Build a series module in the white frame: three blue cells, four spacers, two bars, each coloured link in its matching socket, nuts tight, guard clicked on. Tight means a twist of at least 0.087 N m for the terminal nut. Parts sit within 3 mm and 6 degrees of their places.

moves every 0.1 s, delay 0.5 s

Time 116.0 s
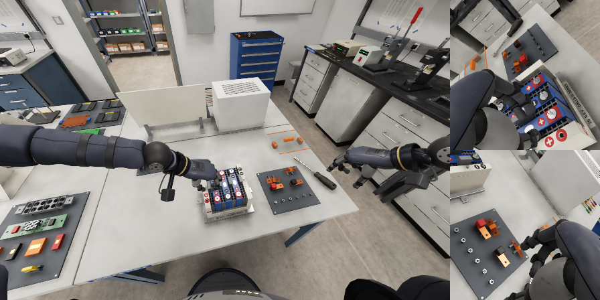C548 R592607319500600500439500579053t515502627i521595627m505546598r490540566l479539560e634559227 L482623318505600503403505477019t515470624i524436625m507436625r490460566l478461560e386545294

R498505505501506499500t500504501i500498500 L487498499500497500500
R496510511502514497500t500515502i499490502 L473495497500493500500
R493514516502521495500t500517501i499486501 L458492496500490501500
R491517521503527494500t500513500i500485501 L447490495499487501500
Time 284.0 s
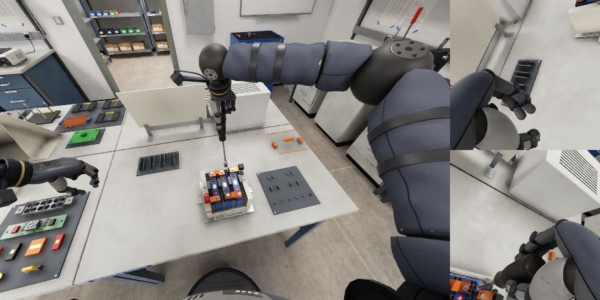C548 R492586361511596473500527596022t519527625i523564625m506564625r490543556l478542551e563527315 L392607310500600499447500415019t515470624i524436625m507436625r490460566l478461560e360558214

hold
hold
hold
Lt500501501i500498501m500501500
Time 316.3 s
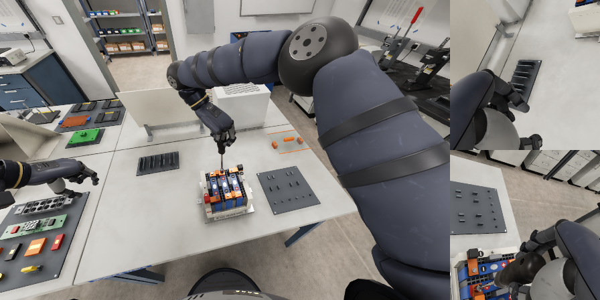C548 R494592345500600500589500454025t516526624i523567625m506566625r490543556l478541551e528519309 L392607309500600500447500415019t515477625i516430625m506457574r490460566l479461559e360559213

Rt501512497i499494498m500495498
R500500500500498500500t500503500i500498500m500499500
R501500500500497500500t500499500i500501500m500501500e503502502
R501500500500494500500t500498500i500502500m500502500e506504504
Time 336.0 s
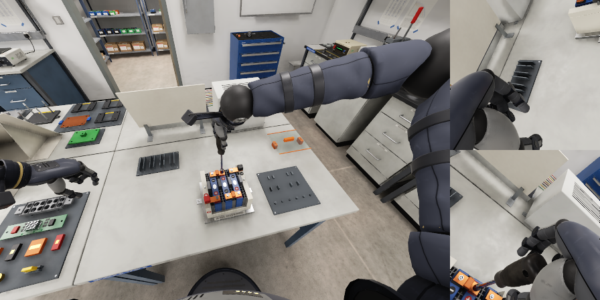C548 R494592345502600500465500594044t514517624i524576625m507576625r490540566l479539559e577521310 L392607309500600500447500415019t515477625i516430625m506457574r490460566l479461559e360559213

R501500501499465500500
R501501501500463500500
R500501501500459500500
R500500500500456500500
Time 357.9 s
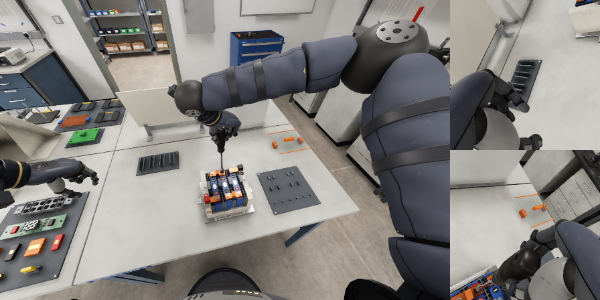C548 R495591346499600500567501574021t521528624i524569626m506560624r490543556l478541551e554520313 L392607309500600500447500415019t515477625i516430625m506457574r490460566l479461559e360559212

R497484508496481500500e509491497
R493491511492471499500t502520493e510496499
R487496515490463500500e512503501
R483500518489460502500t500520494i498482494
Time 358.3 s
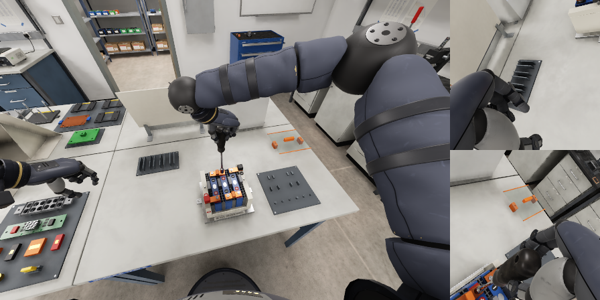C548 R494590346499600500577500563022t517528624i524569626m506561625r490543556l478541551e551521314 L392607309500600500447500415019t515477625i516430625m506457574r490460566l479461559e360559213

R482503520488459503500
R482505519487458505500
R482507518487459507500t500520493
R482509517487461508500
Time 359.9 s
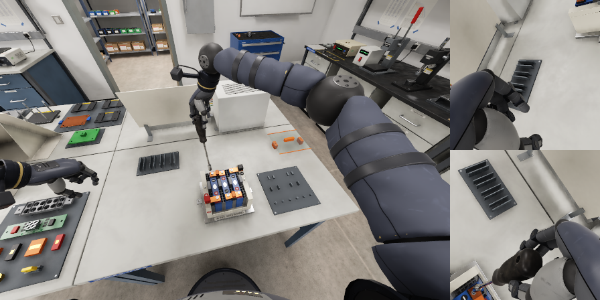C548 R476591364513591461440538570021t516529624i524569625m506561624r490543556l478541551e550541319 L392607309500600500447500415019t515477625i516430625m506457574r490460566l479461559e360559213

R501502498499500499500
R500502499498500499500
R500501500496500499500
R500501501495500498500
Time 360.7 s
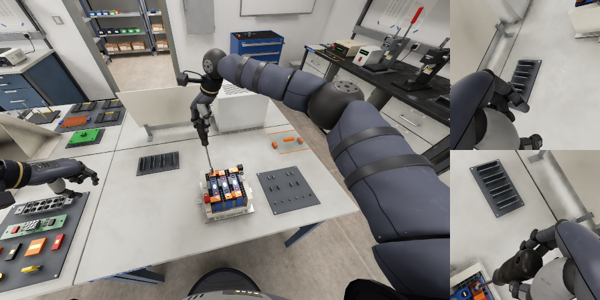C548 R477594363514591461434538565021t516528624i524569625m506561624r490543556l478541551e552544320 L392607309500600500447500415019t515477625i516430625m506457574r490460566l479461559e360559213

R515493471516500508500
R516495469518500508500
R515498469518500508500
R511500474515499507500
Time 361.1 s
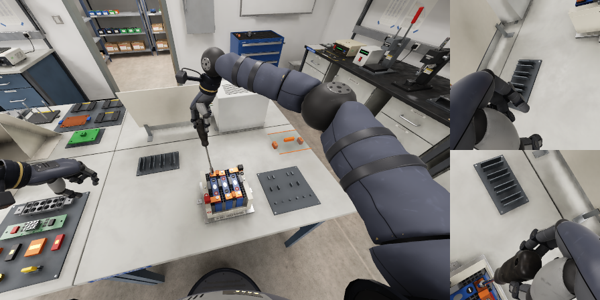C548 R478594362515589458434541563022t515528624i524568625m506561624r490543556l478541551e551544319 L392607309500600500447500415019t515477625i516430625m506457574r490460566l479461559e360559212

R507502482511499506500
R503503491506500503500
R501504497
hold
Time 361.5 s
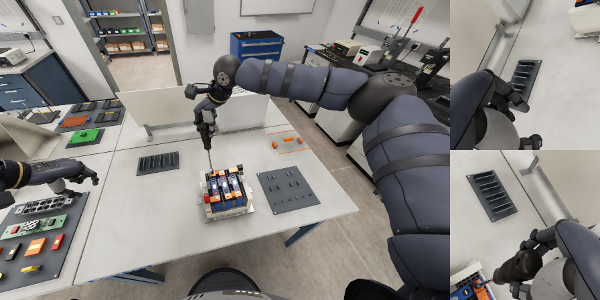C548 R482591352505598481431518571022t515528624i524568625m506561624r490543556l478541551e572539317 L392607309500600500447500415019t515477625i516430625m506457574r490460566l479461559e360559213

hold
hold
hold
R501502499499520500500e493500503
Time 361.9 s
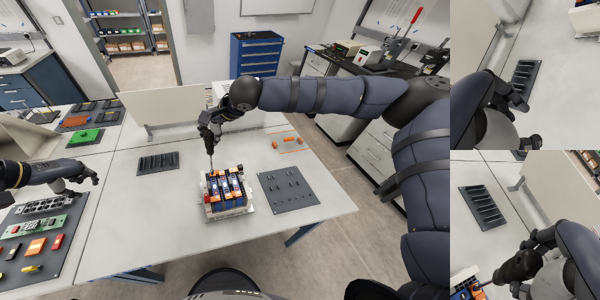C548 R485590345497600499430498572021t515529624i524569625m506561624r490543556l478541551e584539313 L392607309500600500447500415019t515477625i516430625m506457574r490460566l479461559e360559213

R502502498499540500500
R500500498500548500500
R498499497500550499500
R498499496500550499500t504520493e452491509
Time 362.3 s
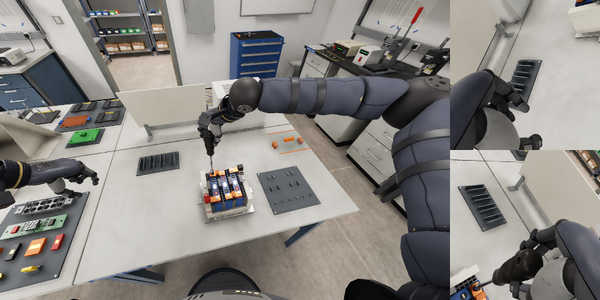C548 R486591344497600499430499572021t515529624i524569625m506561624r490543556l478541551e584539313 L392607309500600500447500415019t515477625i516430625m506457574r490460566l479461559e360559213

R499499497500551499500e451494507
R499499497499551499500e449491503
R498500497499550499500e448477496
R497499498500550499500e449472491
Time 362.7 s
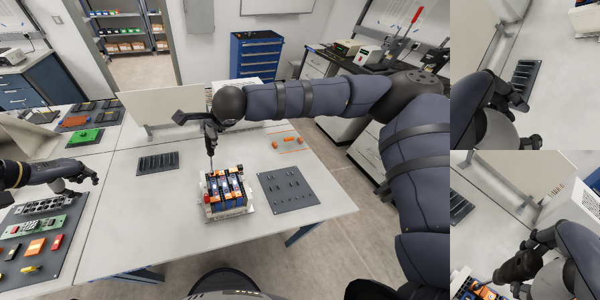C548 R486591343496600499480500598021t514529624i525569625m506562625r490543556l478541551e576537315 L392607309500600500447500415019t515477625i516430625m506457574r490460566l479461559e360559213

R496499498500551499500e457499496
R496499499500551499500e464517499
R497500500499548499500e467507495
R498500500500538500500e474495493
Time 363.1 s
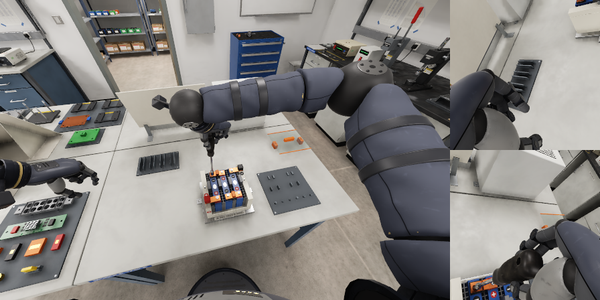C548 R486592342497600501553501585022t515529624i525569625m506562625r490543556l478541551e556534318 L392607309500600500447500415019t515477625i516430625m506457574r490460566l479461559e360559213

R498499500500528500500e484494493
R499500499500523500500e486495494
R499500499500521500500e480481488
R499500501500517500500e478473483
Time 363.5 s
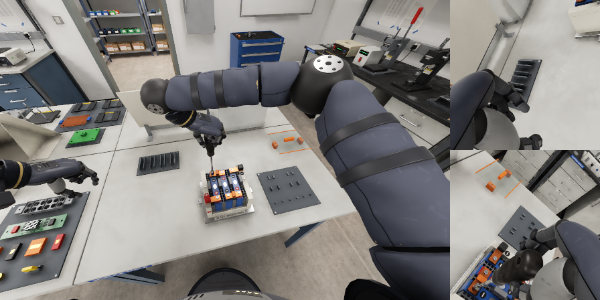C548 R484592341500600502597500524022t515529624i525569625m506562625r490543556l478541551e538531316 L392607309500600500447500415019t515477625i516430625m506457574r490460566l479461559e360558213

R499499501500509500500
R500499500
Rt505520493m500499500
hold
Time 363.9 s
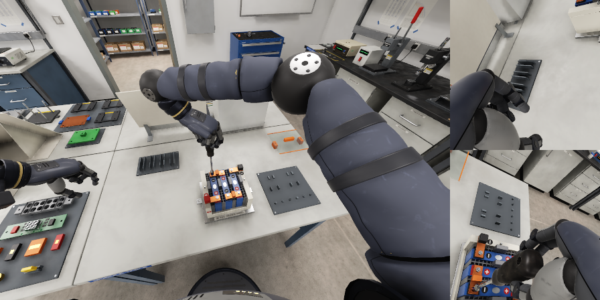C548 R483592341501600502598499481021t515529624i525569625m506562625r490543556l478541551e528530313 L392607309500600500447500415019t515477625i516430625m506457574r490460566l479461559e360559213

hold
hold
hold
R500499499
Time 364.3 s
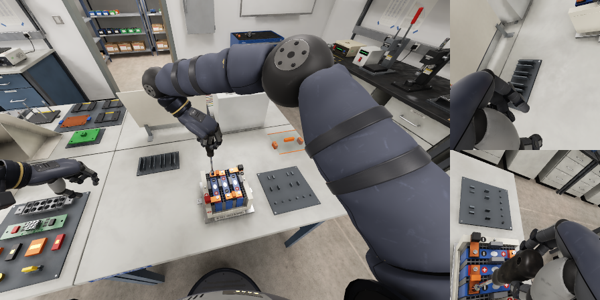C548 R483592341501600502595499469022t515529624i525569625m506562625r490543556l478541551e523523309 L392607309500600500447500415019t515477625i516430625m506457574r490460566l479461559e360559213

hold
hold
Rt502517495i497485496
R500499499500498500500t501507498i499494498
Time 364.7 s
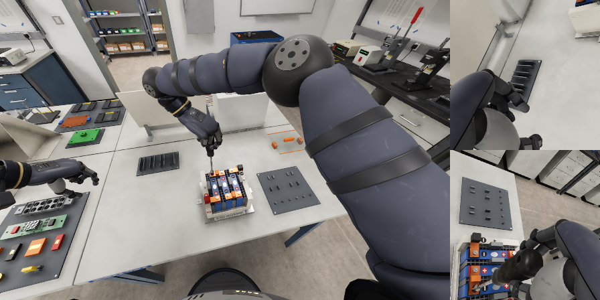C548 R483592341501600502595499469022t516529624i524569625m506562625r490543556l478541551e523523309 L392607309500600500447500415019t515477625i516430625m506457574r490460566l479461559e360559213

R500499500500497500500t500499500i500501500m500501500
R500500500500494500500t500498500i500502500m500502500e506504503
R501500500500475500500t500497500i500502500m500504500e517507509
R502501500500455500500t500496500i500503500m500505500e529509513
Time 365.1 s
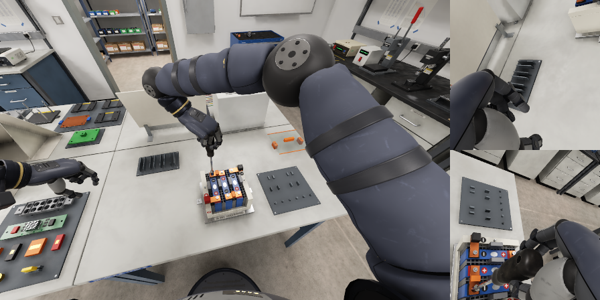C548 R483592341501600502595499469022t516529624i524569625m506562625r490543556l478541551e523523309 L392607309500600500447500415019t515477625i516430625m506457574r490460566l479461559e360559213

R501500500500447501500t500491500i500508500m500512500r500498504l500500502e536516516
R501499501500446501500t499492500i499506500l500499503e539515514
R501499502501446501500i499501500r500498507l501498506e536492504
R500500501501446500500m500503500r500500504l500499504
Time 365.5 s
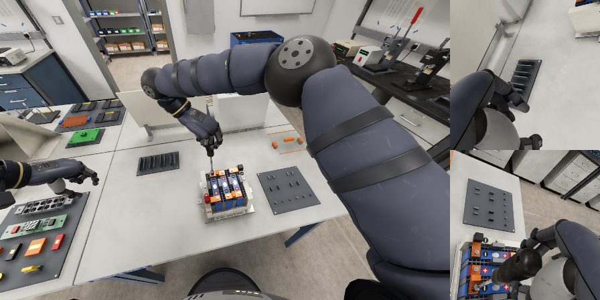C548 R483592341501600502598499479026t516527624i525572625m506563625r490543556l478541551e524524310 L392607309500600500447500415019t515477625i516430625m506457574r490460566l479461559e360559213

R500500500500445499500r500500504l500500503
R501500500500445500500l500500502
R502500501500446500500r500500502
R502500501500446500500r500500502l500500502e551506495
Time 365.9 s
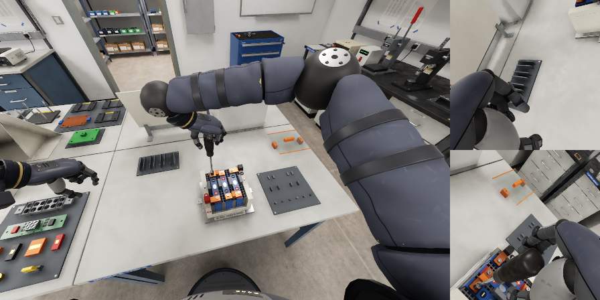C548 R483592341499600501583500556043t516518624i524578625m506575625r490541559l478541553e538529315 L392607309500600500447500415019t515477625i516430625m506457574r490460566l479461559e360559213

R501500501499448500500
R500500501499450500500r500499501l501500501
R500500501500454501500e531513494
R501500502500460501500
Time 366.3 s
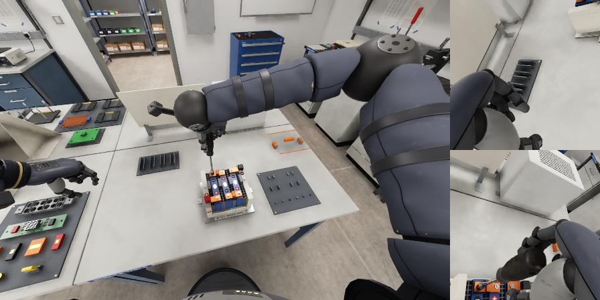C548 R483591342499600501514500599044t515517624i524576625m506576625r490541564l478540558e557525315 L392607309500600500447500415019t515477625i516430625m506457574r490460566l479461559e360559213

R501500502499463501500
R500501502499463501500
R500500502500463501500e500518504
R501500501500463500500
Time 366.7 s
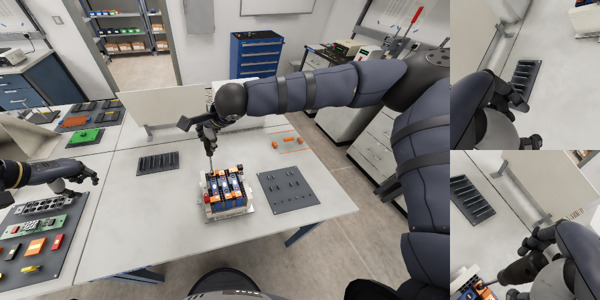C548 R483591342500600499440500580044t515517624i524576625m506577625r490541566l479540559e576529313 L392607309500600500447500415019t515477625i516430625m506457574r490460566l479461559e360559213

R500500501501460500500
R500501501501456500500
R500501501500452500500e467518511
R500501501500448500500
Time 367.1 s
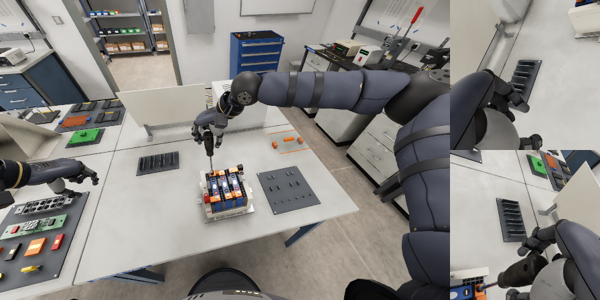C548 R483591342499600499406500534044t515517624i524576625m506577625r490540566l479540559e583536312 L392607309500600500447500415019t515477625i516430625m506457574r490460566l479461559e360559213

R499500501501446500500
R499500500501445500500e441500507
R500499500501457499500
R500499500500479499500
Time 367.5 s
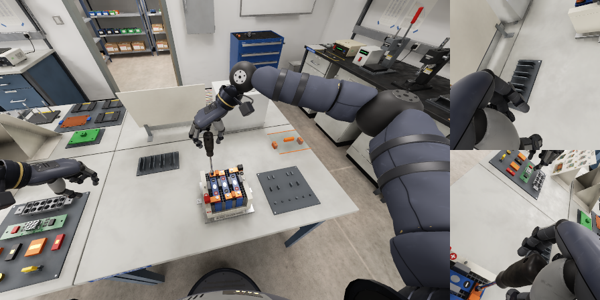C548 R484591343500600500404500472044t515517624i524576625m506577625r490540566l479540559e578546316 L392607309500600500447500415019t515477625i516430625m506457574r490460566l479461559e360559213

hold
hold
hold
hold
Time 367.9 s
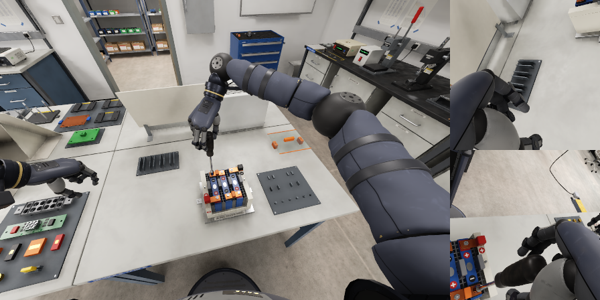C548 R484591343499600499453499412044t515517624i524576625m506577625r490540566l479540559e557549319 L392607309500600500447500415019t515477625i516430625m506457574r490460566l479461559e360559213

hold
R499500500
hold
hold
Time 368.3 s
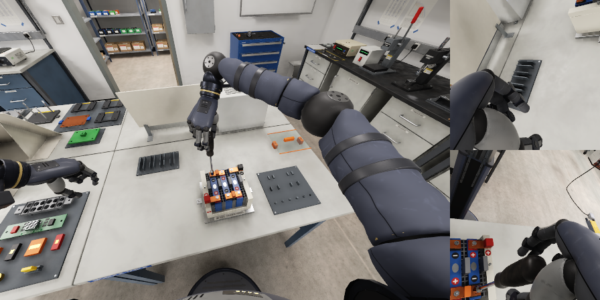C548 R484591343499600499463499407044t515517624i524576625m506577625r490540566l479540559e550549320 L392607309500600500447500415019t515477625i516430625m506457574r490460566l479461559e360559213

Rt500504500i500496500m500496500
Ri500495500
Rt500504500i500495500m500496500
Rt499503500i500495500m500496500
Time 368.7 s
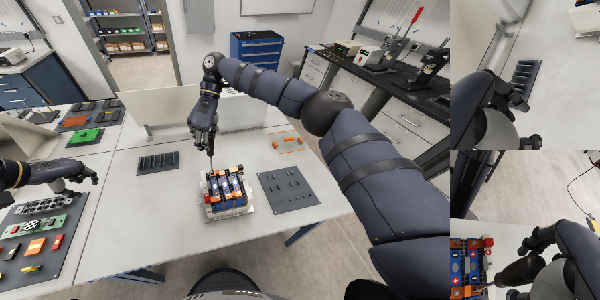C548 R484591343500600499462499407044t515517624i524576625m506577625r490540566l479540559e550549320 L392607309500600500447500415019t515477625i516430625m506457574r490460566l479461559e360559213

R500500500t499503500i500495500m500496500
Rt500503500i500495500m500496500
Rt500503500i500495500m500496500
Rt500503500i500495500m500496500
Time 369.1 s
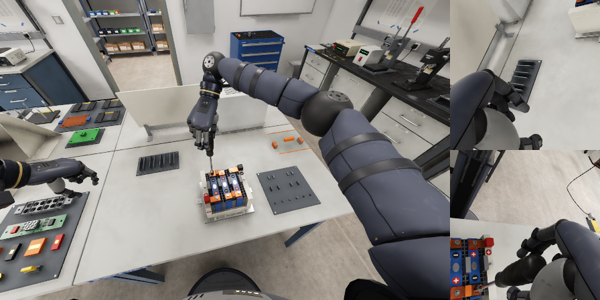C548 R484591343500600499462499407037t516520624i524572625m506573625r490540566l479540559e550549320 L392607309500600500447500415019t515477625i516430625m506457574r490460566l479461559e360559213

Rt500499500i500497500m500496500
Rt500502500m500499500
Rt501510498i499496499m500497499r500500498l500500499
Rt502518496i499493498m500495498r500500497l500500497
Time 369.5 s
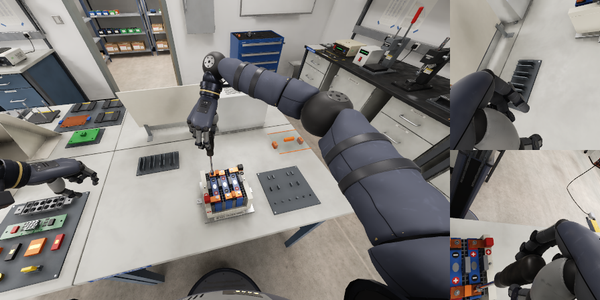C548 R484591343500600499462499407029t515523624i524566625m506568625r490540566l479540559e550549320 L392607309500600500447500415019t515477625i516430625m506457574r490460566l479461559e360559213

R501501500501504500500t502519495i499491497m500493497r500500497
R501501500501524500500t502519495i499489497m500491497r500500497l501500498
R501500500500544500500r500500497l501501498e549500497
R502500500500554501500r500500497l500500498
R502500500500555501500r500500497l500500498e553491490
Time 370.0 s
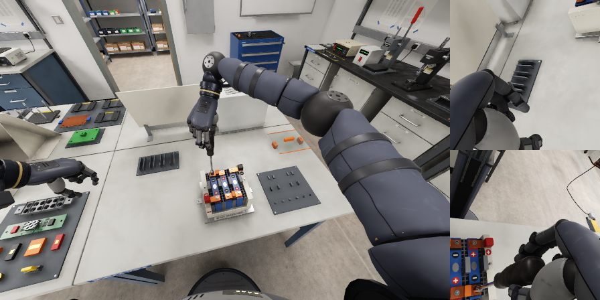C548 R484591343500600499462499407025t515524624i524564626m506566625r490540565l479540559e550549320 L392607309500600500447500415019t515477625i516430625m506457574r490460566l479461559e360559213

R501500500500552501500r500500497l500500498
R499501500500549501500e532473488
R499501500500544501500r500501498l500501498
R500500499500539501500
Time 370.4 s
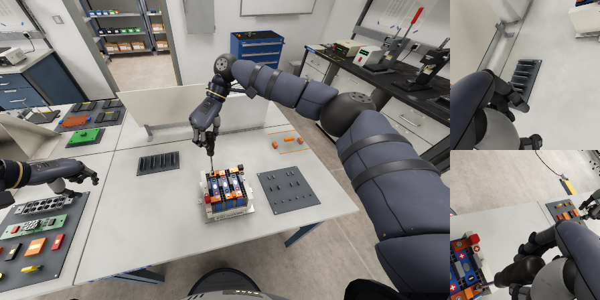C548 R484592343501600500426501433024t515525624i525563626m506565625r490540561l479540555e561549319 L392607309500600500447500415019t515477625i516430625m506457574r490460566l479461559e360559213

R501500499500537501500
R501501500500536500500r499501499l500501499e494465493
R500501500500536500500e490480498
R499501500500536500500e491502504
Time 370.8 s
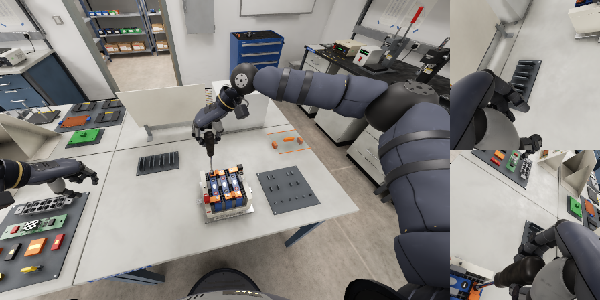C548 R484591343500600500400500503024t515525624i525563626m507565625r490540558l479540553e579542315 L392607309500600500447500415019t515477625i516430625m506457574r490460566l479461559e360559213

R499501500500539500500t503519495r500502499e485506507
R500501501500545500500
R500501501500550500500
R500501500499553500500e452489506
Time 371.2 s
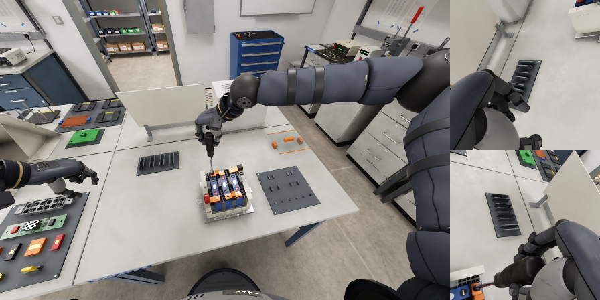C548 R484592343500600501417500555024t515525624i525563626m507565625r490541557l478542551e581528311 L392607309500600500447500415019t515477625i516430625m506457574r490460566l479461559e360559213

R499501500499555499500
R499501500500556499500
R500501499500557499500e449505502
R501501499499557500500
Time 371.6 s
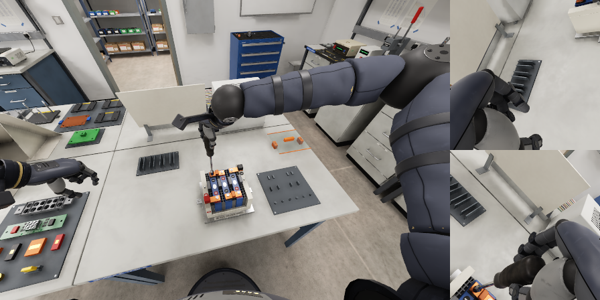C548 R484591343499600501465499594024t515525624i525563626m507565625r490543556l478542551e574527313 L392607309500600500447500415019t515477625i516430625m506457574r490460566l479461559e360559213

R500501499499556500500e462530504
R500502499499556500500e465525501
R501502499498552500500e467502494
R500501499499540500500e474493492
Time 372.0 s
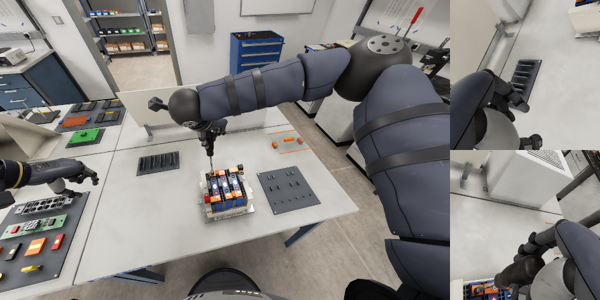C548 R484591344499600501546499589024t515525624i525563626m507565625r490543556l478542551e554525316 L392607309500600500447500415019t515477625i516430625m506457574r490460566l479461559e360559213

R500501499499530500500e483494493
R500501499499527500500e486498495
R500502500499525500500e484490491
R500501500499516501500t504519495i497490496e488487492
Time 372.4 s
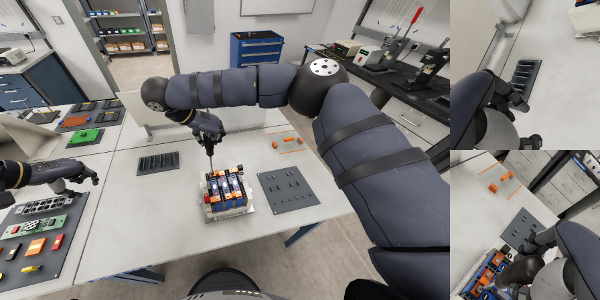C548 R484592343500600501597500525024t515525624i525563626m507565625r490543556l478542551e537533316 L392607309500600500447500415019t515477625i516430625m506457574r490460566l479461559e360559213

hold
R500501500
hold
Rt502515497i499491498m500494498
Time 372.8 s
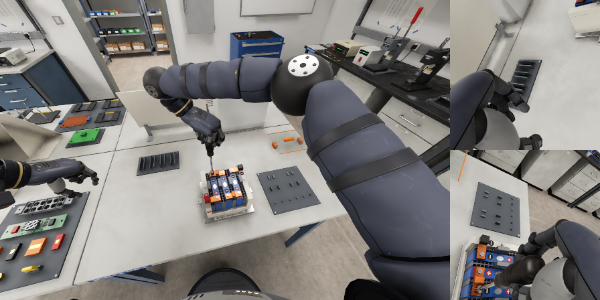C548 R484592343501600501597499478024t515525624i525563626m507565625r490543556l478542551e528530313 L392607309500600500447500415019t515477625i516430625m506457574r490460566l479461559e360559213

R500501500500499500500t501506499i500497499m500498499
R500501500500498500500t500499500i500501500m500501500
R500501500500497500500t500498500i500502500m500502500e502505503
R500501500500494500500t500497500i499503500m500503500e505507504
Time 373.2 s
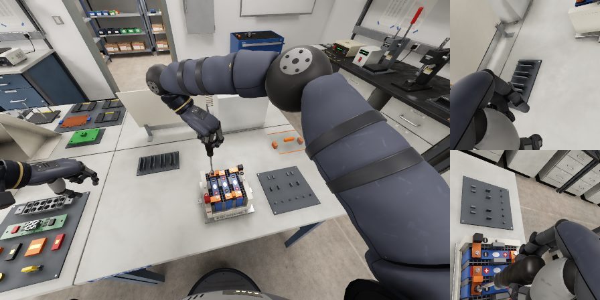C548 R484592343500600501595500469024t516525624i523563625m506565625r490543556l478542551e525527311 L392607309500600500447500415019t515477625i516430625m506457574r490460566l479461559e360559213

R501501500499477500500t500496500i500504500m500504500e513508507
R501501500499457500500t500492500i500510500m500509500r500499502l500500502e524509510
R501500500500447500500t500496500r500498506l501498505e531509511
R500499500501445500500r500499504l500499503e533505509
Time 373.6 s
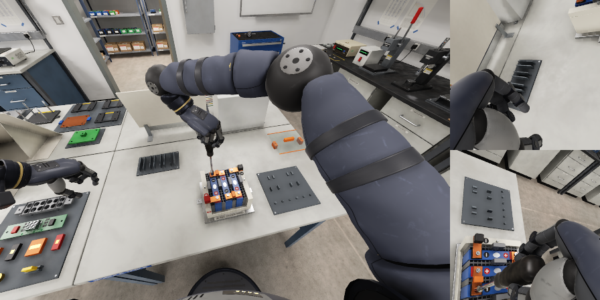C548 R484592343500600501596500470027t516524624i524565626m506566625r490543556l478542551e525527311 L392607309500600500447500415019t515477625i516430625m506457574r490460566l479461559e360559213

R500499500501446500500t499500500r500497504l501498505e533486502
R500500500500446500500r500498504e536477498
R500499499500446500500
R501499499500446500500l500500502
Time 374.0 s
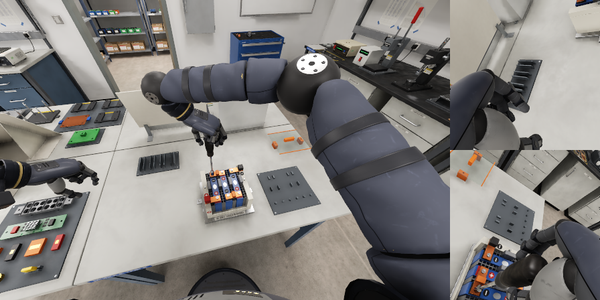C548 R484592343500600500599500515040t516518624i524572626m506573625r490542557l478542552e531530314 L392607309500600500447500415019t515477625i516430625m506457574r490460566l479461559e360559213

R501500500500445500500r500501502
R501500500500445500500
R501500500500448500500
R501500500499450500500e541513493
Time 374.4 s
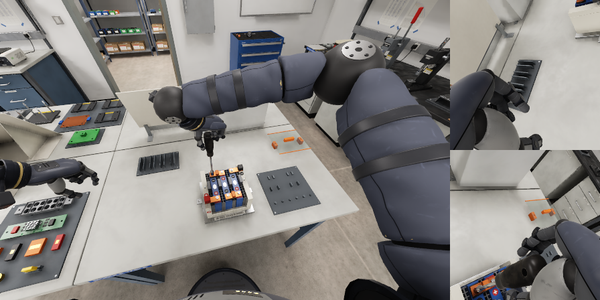C548 R484592343500600500555500584044t515517624i524576626m506576625r490539563l479539558e546527316 L392607309500600500447500415019t515477625i516430625m506457574r490460566l479461559e360559213

R500500501499454501500
R500500501500459501500
R500500501500462501500
R500500501499463500500
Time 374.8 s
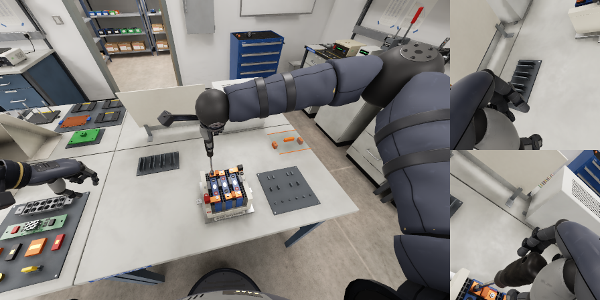C548 R484592343501600501475500597044t515517624i524576626m506576625r490540566l479539559e567528315 L392607309500600500447500415019t515477625i516430625m506457574r490460566l479461559e360559213

R501500502499463500500e500516503
R501501501500462500500
R500501500500459500500e487524508
R500500500500456500500
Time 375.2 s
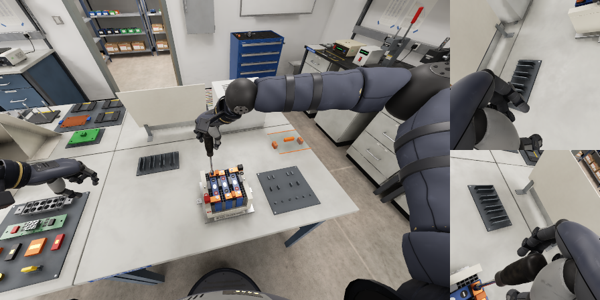C548 R484592343501600501420500559044t515517624i524576626m506576625r490540566l479539559e581533313 L392607309500600500447500415019t515477625i516430625m506457574r490460566l479461559e360559213

R499500501500452500500e467517511
R499501501500448500500
R499500500500446499500
R500501499500445499500e443500506
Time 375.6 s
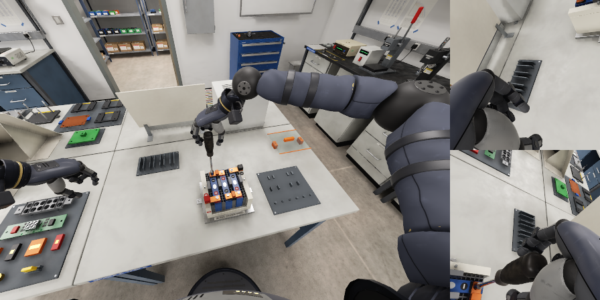C548 R484592343501600501400501506044t515517624i524576626m506576625r490540566l479539559e582541314 L392607309500600500447500415019t515477625i516430625m506457574r490460566l479461559e360559213

R500500499500457499500
R500499500500479499500
hold
R502500500
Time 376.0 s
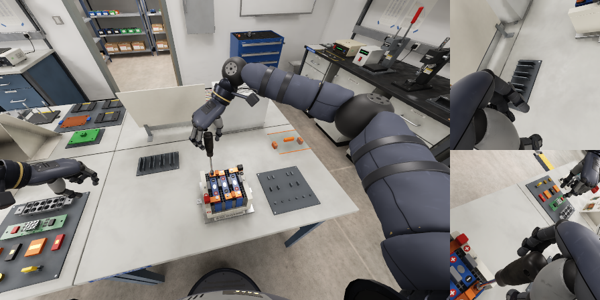C548 R484592343499600501423500437044t515517624i524576626m506576625r490540566l479539559e569549318 L392607309500600500447500415019t515477625i516430625m506457574r490460566l479461559e360559213

hold
hold
Rt500504500i500495500m500496500
Rt500505500i500494500m500495500
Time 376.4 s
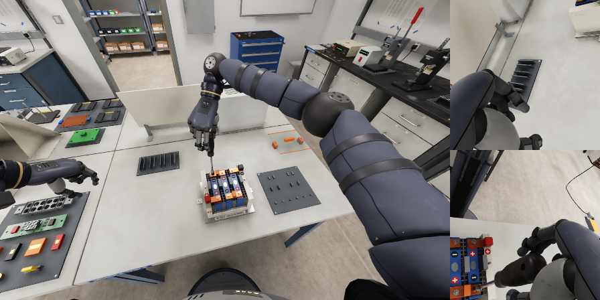C548 R484592343499600500462499407044t515517624i524576626m506576625r490540566l479539559e552549320 L393607309500600500447500415019t515477625i516430625m506457574r490460566l479461559e361559213

Rt500505500i500494500m500495500
Rt500504500i500494500m500495500
Rt500504500i500494500m500495500
Rt500504500i500494500m500495500
